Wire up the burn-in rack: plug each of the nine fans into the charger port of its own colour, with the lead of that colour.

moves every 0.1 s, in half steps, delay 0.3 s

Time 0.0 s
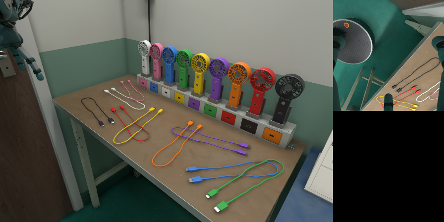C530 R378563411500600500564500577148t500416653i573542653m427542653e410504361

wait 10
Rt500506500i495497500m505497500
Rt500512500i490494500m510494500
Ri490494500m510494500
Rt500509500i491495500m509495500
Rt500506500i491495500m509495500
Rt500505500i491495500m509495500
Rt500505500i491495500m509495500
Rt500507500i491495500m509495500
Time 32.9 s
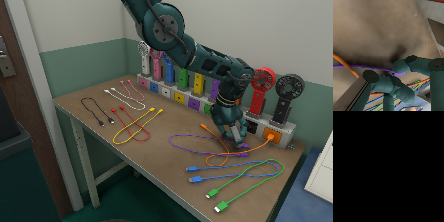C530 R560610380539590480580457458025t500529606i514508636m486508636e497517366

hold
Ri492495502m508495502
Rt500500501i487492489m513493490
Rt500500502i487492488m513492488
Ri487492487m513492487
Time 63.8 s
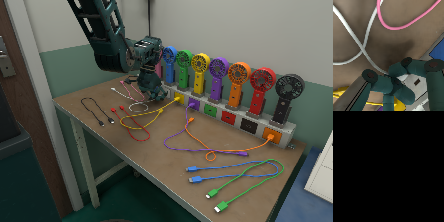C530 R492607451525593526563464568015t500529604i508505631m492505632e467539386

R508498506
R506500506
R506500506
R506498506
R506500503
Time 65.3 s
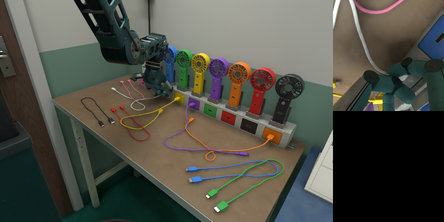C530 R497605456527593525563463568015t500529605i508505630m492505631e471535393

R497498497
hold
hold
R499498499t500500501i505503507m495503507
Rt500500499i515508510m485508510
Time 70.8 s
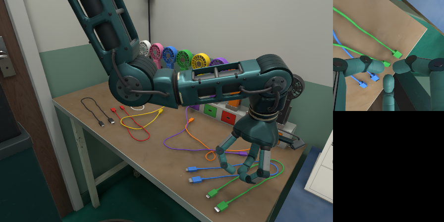C530 R543595331468589469435455439016t500483636i514508636m486508636e485541348

hold
hold
Rt500504507
Rt500509508
Rt500516499
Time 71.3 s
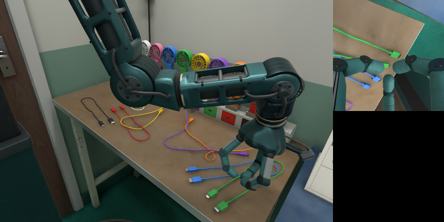C530 R543595329465590474427456447016t500483636i514508636m486508636e486541346

Rt500523484
Rt500523482
Rt500521481
Rt500517483
Rt500516482
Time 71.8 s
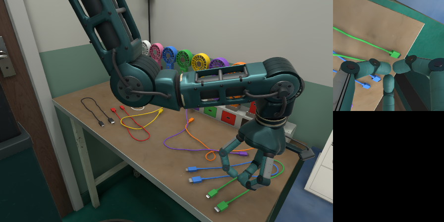C530 R543595329465590474428456447006t500499637i514508636m486508636e486541346

hold
hold
R497508497
R493516496
R490526493
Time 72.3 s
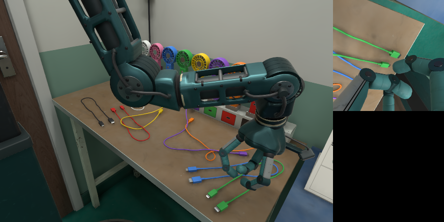C530 R543595329465590474428456447024t500528608i514508636m486508636e486541346

R489534491501498499500t500500498
R486540488
R486542488
R489536491
R492528494499498499500
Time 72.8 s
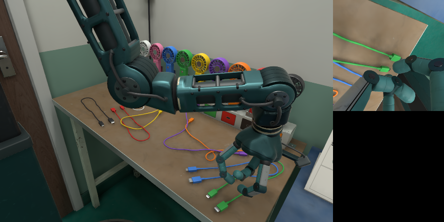C530 R542600327465590474428457446025t500529607i514508636m486508636e484541346

R494522497t500500501
R497520500
R497512497t500500501
R496506496t500500501
R493502496
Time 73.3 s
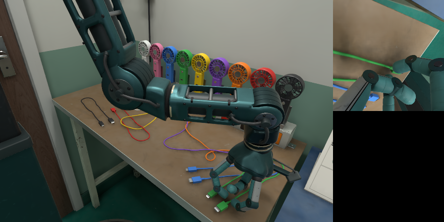C530 R539608325466590474428457445025t500529605i514508636m486508636e482542346

R494500497t500500499
R496500498t500500498
hold
hold
Ri492495502m508495502
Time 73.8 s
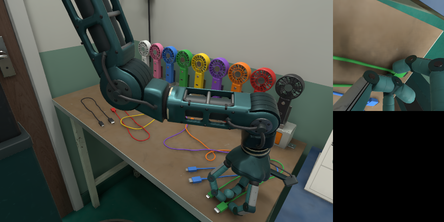C530 R538610324466590474428457445025t500529606i514508636m486508636e481543346

Rt500500501i490494499m510494499
Ri487492488m508495501
Rt500500502i490494488m513493490
R500504500m513492487
hold
Rt500500498m512493490
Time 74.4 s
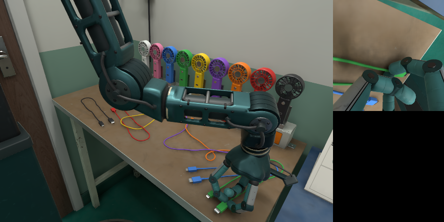C530 R538610324466590474428457445016t500530605i508505636m492505637e481543346

hold
Rm511494491
hold
Rm511494490
hold
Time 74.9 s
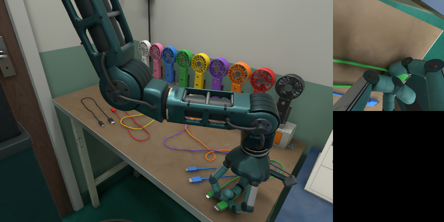C530 R538610324466590474428457445015t500530605i509505634m493504634e481543346

R500498500
R500490500e501490499
R500474500e501474499
R500458500e501460499
R500448500e500456500
R500446500e500456500
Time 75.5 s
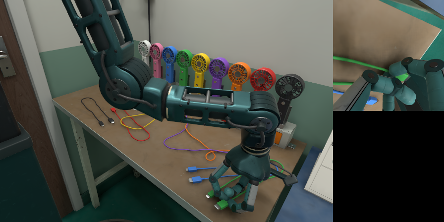C530 R538609324466590474428457445015t500529605i509505634m493504634e481542346

R500452500e500456500
R500458500e501456499
R500468500e501456499
R500482500e503470500
hold
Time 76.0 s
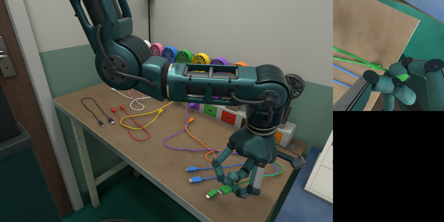C530 R538596324466590474428457445015t500530604i509505634m493504634e481531346

hold
R500500500
hold
R500498500
R501486501500496500500
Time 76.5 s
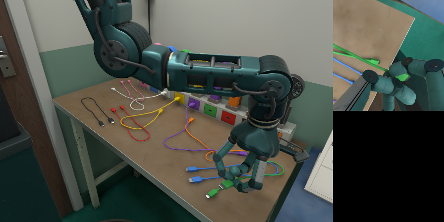C530 R538593324466590474428457445015t500529605i509505634m493504634e481525346

R503474503499490501500
R504474507497480503500
R507482510494472503500
R511486514494462503500
R514484517493454501500
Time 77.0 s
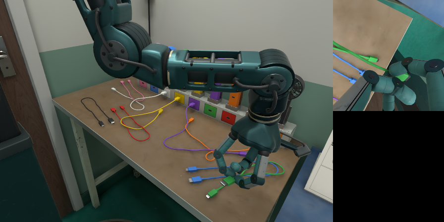C530 R538589325467590470433456441015t500530604i509505634m493504634e481525346

R515484519491448503500
R515484522491448503500
R516484523494448503500
R516484526494450503500
R518484527494450503500
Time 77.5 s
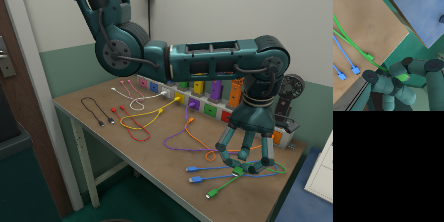C530 R542585328480587455458451424015t500529605i509505634m493504634e481525349

R518486530494450503500
R518488533494448503500
R516492537494448503500
R515494539496448501500
R514496541497450503500
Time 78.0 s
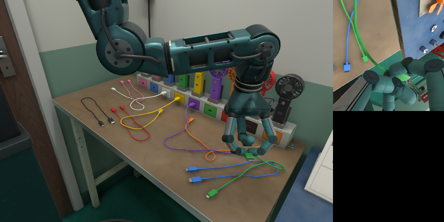C530 R547581336504584445502445416015t500530604i509505634m493504634e479526352

R512500544497450503500
R512500544497448503500
R507500548497448506500
R506500550497448506500
R503500552498448504500
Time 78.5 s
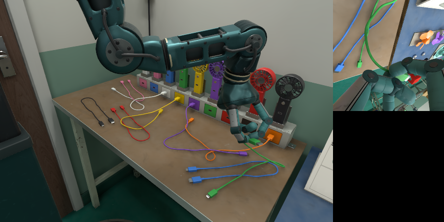C530 R552580347527582450540443428015t500529605i509505634m493504634e477526355

R501502554498448504500
R499502554498450504500
R494502555498448504500
R490502556500448506500
R487502556498448507500
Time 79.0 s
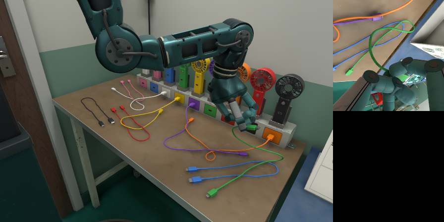C530 R553580361544583465570444456015t500530604i509505634m493504634e476527357

R484504556498450507500
R482508556500450508500
R477512557501450507500
R473514556501450507500
R467516553500448508500
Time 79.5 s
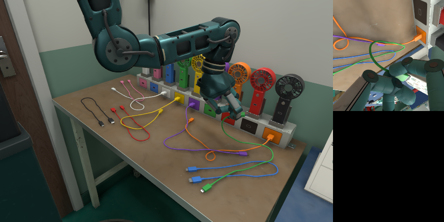C530 R549582377551585487585448494015t500529605i509505634m493504634e474527359

R466516551500448508500
R463518551501450510500
R459518550500450511500
R456518547500450511500
R455520545500450511500
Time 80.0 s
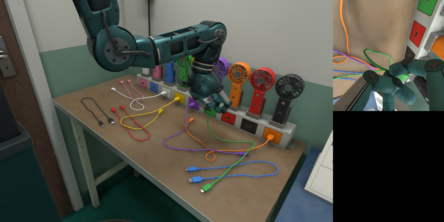C530 R542585390546588507584454530015t500530604i509505634m493504634e472527360

R465538547498456513500
R479556550497462514500
R497562544494476511500
R513554531494490508500
R519540523494498506500
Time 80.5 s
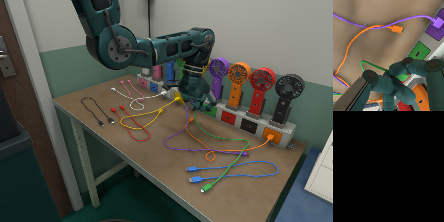C530 R530595404528593523566464565015t500529605i509505634m493504634e473526364

R515526516
R510516510499500501500
R506510506
R504504504
hold
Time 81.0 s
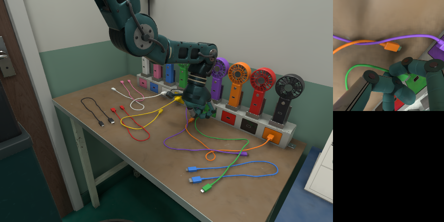C530 R533604410523595521565469570015t500530604i509505634m493504634e482523372

hold
hold
R504498502499498501500
R510498505
R513496507497496503500
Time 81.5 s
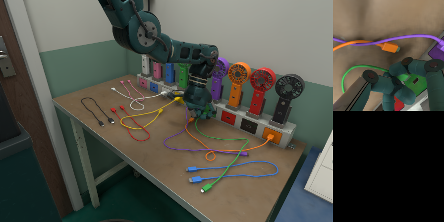C530 R534605411522595521565470570015t500529605i509505634m493504634e484522373

R511496506496496501500
R510496507
R507500507
R506500506
R506500506
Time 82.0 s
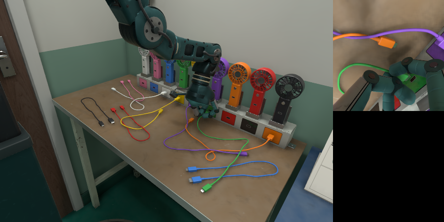C530 R536605412521596519563472572015t500530604i509505634m493504634e487519376

R504500504
R504500504
R504500504
R507500507
R511498512
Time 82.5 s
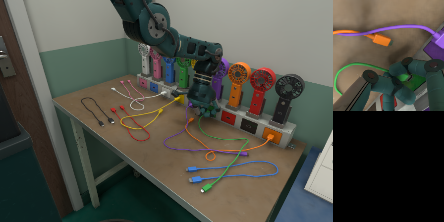C530 R538605414521596519563472572015t500529605i509505634m493504634e489518378

R517498517
R523498522
R529496525
Rt500500501
R526492522t500500502
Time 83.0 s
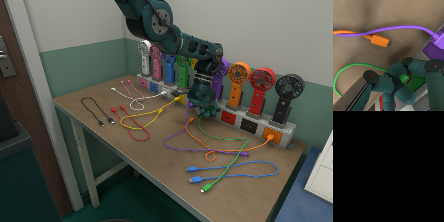C530 R538605414520596518563473573015t500530604i509505633m493504633e491516380

R519492515
R513492507
R511494506
hold
hold
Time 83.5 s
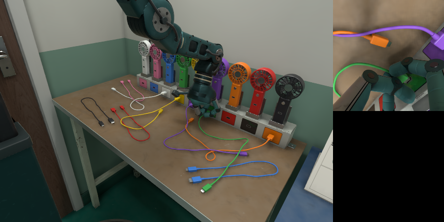C530 R538605414520596519563473572015t500529606i509505633m493504633e491516380

hold
R506496503
R500496497
R495498491
R490500487
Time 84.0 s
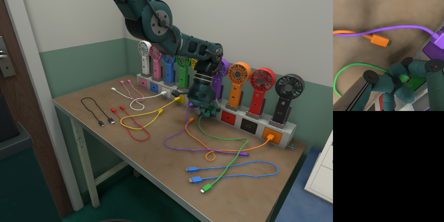C530 R538605414520596518563473572015t500530606i509505633m493504633e491517380

R486500485
R489498488
R492500491
Rt500500498
hold
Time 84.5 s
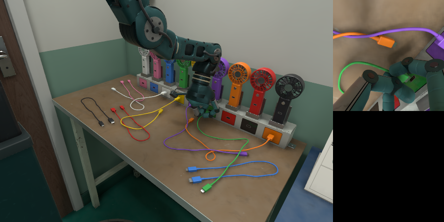C530 R536605412521596519563472572015t500530607i509505633m493504633e487519376

hold
R501502501501498501500
R504502504504494502500
R506502506504494502500
R506502506503494500500
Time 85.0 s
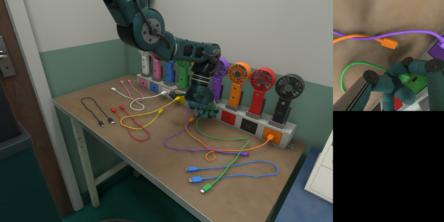C530 R535605411521596519563472572015t500530605i509505633m493504633e486520375

R507502507501496501500
R505502509
R506500506
R504500504
R504500504
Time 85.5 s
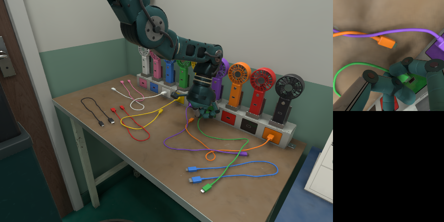C530 R537605413518596522560471574015t500529605i509505633m493504633e488519376

R504500504
R506498506
R507498507
R511496512
R515496516
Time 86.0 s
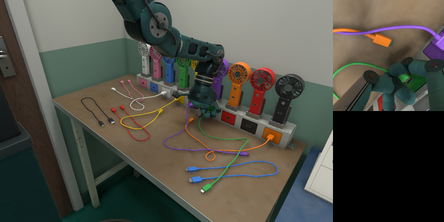C530 R538605414518596522560471574015t500530604i509505633m493504633e490517378

R519496520
R522496523
R522494523t500500502
R518494519t500499500
R508498509
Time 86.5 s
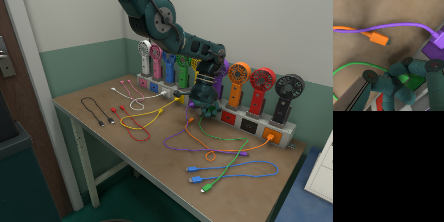C530 R539606415517596521561472575015t500529605i509505633m493504633e493515380

R501498501
R500498500
Rt500501500
hold
hold
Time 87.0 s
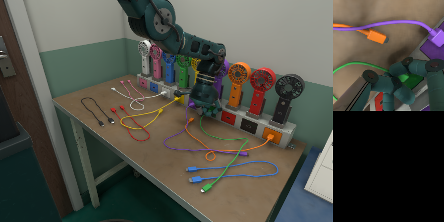C530 R539605415518596522560471574015t500529605i510505633m493504633e493516380

Rt500500501i510506502m488507506
Rt500500502i515509509m485509510
Ri515509509
Rt500500499i512507507m484509508
Ri498499504m497502505
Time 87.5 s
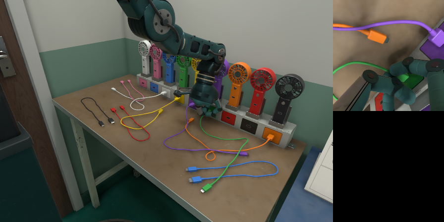C530 R539605415518596522560471574019t500529605i512507633m491505634e492516380

Ri492495503m506497503
Ri492495503m508495503
Ri492495502m508495502
Rt500500501i496498503m503498503
Ri498499504m500500504
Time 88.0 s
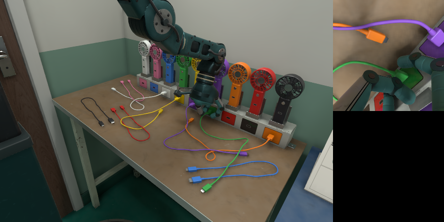C530 R540605416518596522560471574034t500529605i520511644m479512646e492516380

Rt500500501m498501504
Rt500500501i502501504m497501503
R499496499t500489513i498499494m504498492
R497482497t500463528i498499487m504498487
R494468494t500458529m504498487
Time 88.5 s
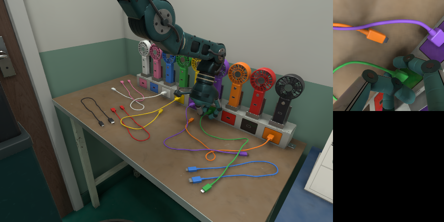C530 R539605416518596522560471574028t500529606i515509649m482510651e492516380

R486460485503500497500t500468517i499499490m502499490
R474460478504498496500t500484506m502499493
R451462469506496494500i500500499m500500498
R434464471510492493500i500500501
R415478486510488493500m499500502
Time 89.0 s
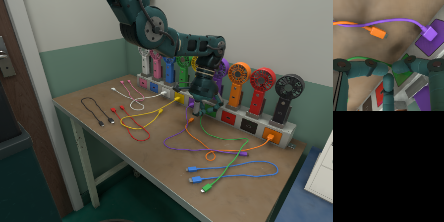C530 R538598414519595523560470574011t500488636i513508636m487507636e488519376

R406492506509482495500
R405502519507480496500
R407508527506480497500
R410510530504480499500
R413510530504480499500
